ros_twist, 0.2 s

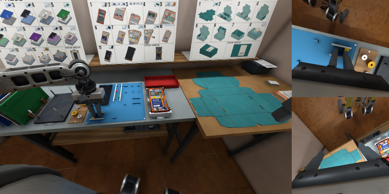R 295 -260 246, 0 0 -100, 0 100 0, 110. L 330 314 19, -20 -8 -98, -35 94 0, 17. Base. Head 15 45. Camera 119 21 408, 68 18 -71, 26 -97 0

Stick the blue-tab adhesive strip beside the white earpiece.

right_twist: {linear: {x: 0.000, y: 0.000, z: 0.000}, angular: {x: 0.00, y: 0.00, z: 0.00}}
right_gripper: {position: 0.110}
left_twist: {linear: {x: 0.000, y: 0.000, z: 0.000}, angular: {x: 0.00, y: 0.00, z: 0.00}}
left_gripper: {position: 0.014}
cmd_vel: {linear: {x: 0.000, y: 0.000}, angular: {z: 0.00}}
head: {pan: 0.00, tilt: 0.00}
